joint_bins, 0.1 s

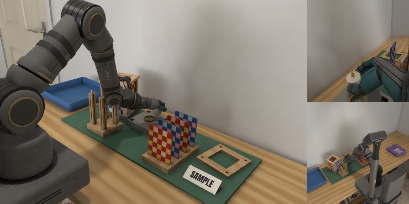R joints 1 44 14 113 44 -50 40, 602 29 95, 77 28 -57, 35 -94 0, 33, tips 13 16 105, 17 61 106, 3 61 105. Torso joints 574. Base. Camera -167 -582 559, 71 58 -41, 64 -77 3

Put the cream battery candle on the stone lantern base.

128 131 128 129 123 125 131 56 128 128 128 128 128 128 128 128 128 128 128 128 128
